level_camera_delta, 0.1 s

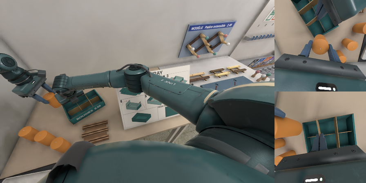R -362 460 360, -32 89 32, 71 0 70, 1. L -456 398 334, 15 99 8, -3 9 -100, 51. Base. Head -28 47. Camera 1419, 0 73 68, 100 0 0

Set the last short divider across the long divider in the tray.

R491506508502507501499 L500499500500500500491
